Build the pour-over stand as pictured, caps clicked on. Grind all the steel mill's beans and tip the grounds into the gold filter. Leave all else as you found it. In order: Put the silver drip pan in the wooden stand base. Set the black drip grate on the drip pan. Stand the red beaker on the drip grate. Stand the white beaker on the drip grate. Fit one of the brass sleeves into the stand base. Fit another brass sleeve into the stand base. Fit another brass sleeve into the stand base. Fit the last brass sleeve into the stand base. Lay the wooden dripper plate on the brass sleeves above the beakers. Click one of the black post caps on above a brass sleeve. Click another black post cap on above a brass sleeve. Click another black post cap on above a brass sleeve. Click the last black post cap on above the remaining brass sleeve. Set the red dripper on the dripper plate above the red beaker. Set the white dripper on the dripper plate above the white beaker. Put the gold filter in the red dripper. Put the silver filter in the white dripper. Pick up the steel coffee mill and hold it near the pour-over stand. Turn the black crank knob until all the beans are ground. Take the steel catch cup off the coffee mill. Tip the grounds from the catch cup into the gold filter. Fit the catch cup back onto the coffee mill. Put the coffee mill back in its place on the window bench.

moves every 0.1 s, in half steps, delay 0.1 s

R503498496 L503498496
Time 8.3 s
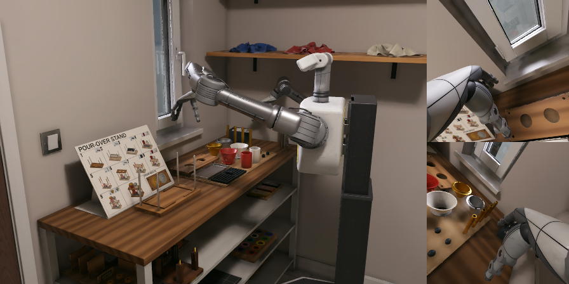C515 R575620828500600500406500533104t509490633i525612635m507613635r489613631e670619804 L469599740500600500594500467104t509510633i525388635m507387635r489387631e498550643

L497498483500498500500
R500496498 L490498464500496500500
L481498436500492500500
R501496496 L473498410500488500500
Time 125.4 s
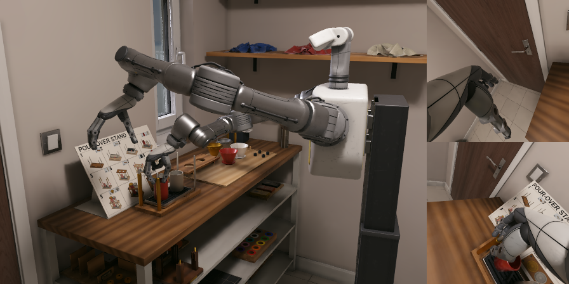C515 R448629612500600500400500504021t516532634i526570635m506570635r489545564e531587680 L424574549500600500591499542104t509510633i525388635m507387635r489387631e502526490

R502464502t500498500m501501500
R504444503t500497501i500501500r500499503
R506434503
R511438518m500501500r500500501
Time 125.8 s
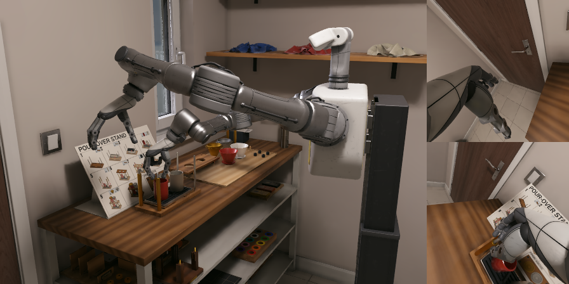C515 R448621612500600500400500504025t515530634i525571636m507571635r489543571e529582681 L424574549501600500591499542104t509510633i525388635m507387635r489387631e502526490

R517448540500502500500e506470534
R529462568500504498500e519478556
R539472590500506498500e532490573
R545484603500506500500e544502583
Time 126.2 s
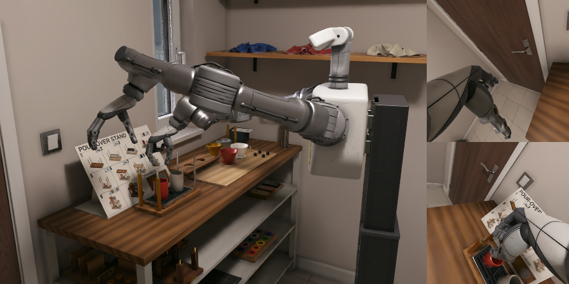C515 R452611622500600500400500506026t515529635i525571636m507572635r489543571e533578693 L424574549501600500591499542104t509510633i525388635m507387635r489387631e502526490

R546492608500506500500e550504582
R546494608500506498500e557504581
R546498606500506498500e558502575
R546500606500508498500e562502572
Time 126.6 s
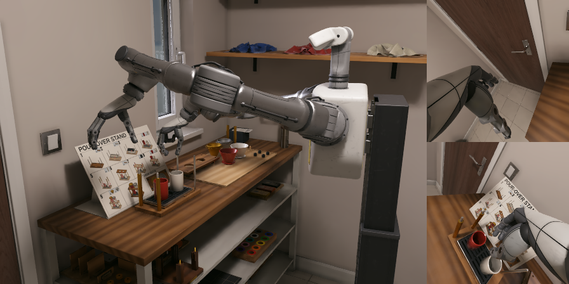C515 R461609644500600500401500510026t515529635i525571636m507572635r489543571e545578711 L425574549500600500591499542104t509510633i525388635m507387635r489387631e502526490

R546502608500508498500e567502569
R546502608500508500500e570498565
R546504606500508500500
R546502608500508498500
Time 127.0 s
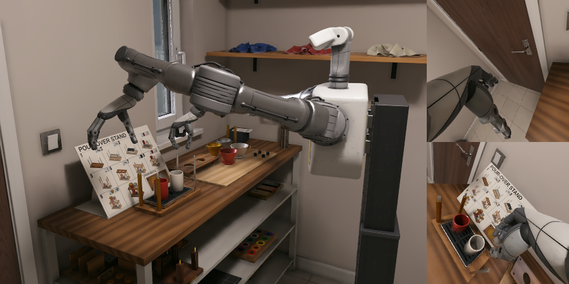C515 R469610663500600500401500515026t515529635i525571636m507572635r489543571e557579722 L424574549501600500591499542104t509510633i525388635m507387635r489387631e502526490

R546504608500508498500
R544504605500508500500
R544506605500508500500
R546504606502508498500e577480538
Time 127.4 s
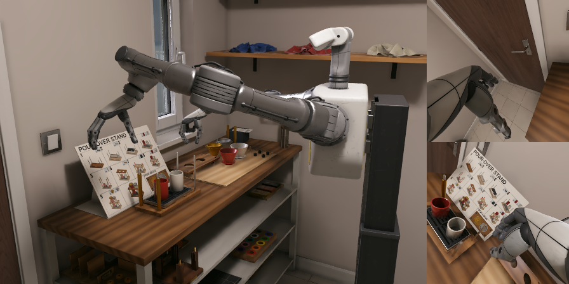C515 R479611688500600499402500521026t515529635i525571636m507572635r489543571e578577736 L425574549501600500591499542104t509510633i525388635m507387635r489387631e502526490

R546504606502508498500e575474534
R544504605500510500500
R544506605500510500500
R545506603500510500500
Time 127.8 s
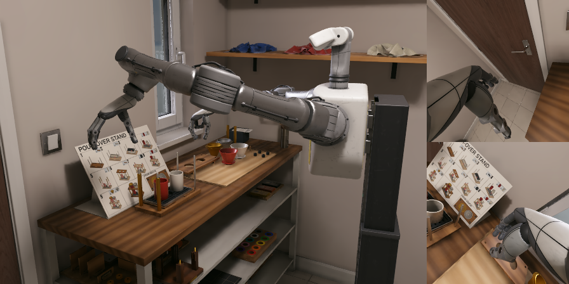C515 R488612711500600500404500528026t515529635i525571636m507572635r489543571e595572743 L425574549500600500591499542104t509510633i525388635m507387635r489387631e502526490

R545506603500508500500
R545506603500508500500
R546506606502508500500
R547506604502510500500
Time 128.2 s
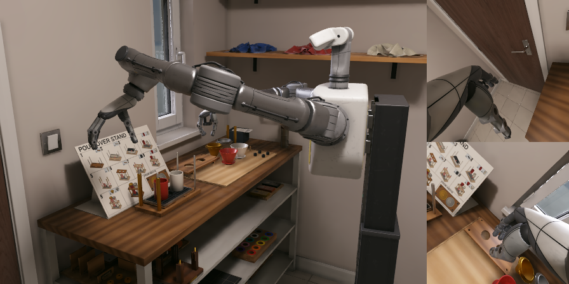C515 R497614733501600499406501533026t515529635i525571636m507572635r489543571e610568746 L425573549500600500591500542104t509510633i525388635m507387635r489387631e502526490

R545506603500510500500e544476504
R545506603500508500500e538472503
R544504605502508500500
R545506601502508500500
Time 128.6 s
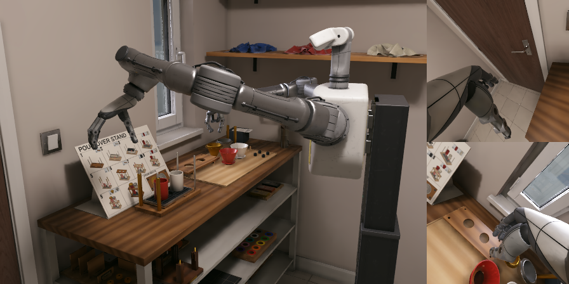C515 R506616755500600500408501539026t515529635i525571636m507572635r489543571e620562746 L425574549500600500591500542104t509510633i525388635m507387635r489387631e502526490

R545506601500508500500
R545506601500508500500
R547506604502510500500
R545506603502508500500
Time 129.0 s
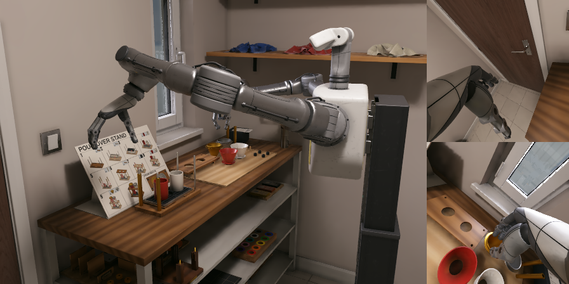C515 R514617775500600499410501544026t515529635i525571636m507572635r489543571e624560746 L425573549500600500591500542104t509510633i525388635m507387635r489387631e502526490

R545506603502506500500
R543506601502506500500
R543506601502508498500
R543506601502508498500
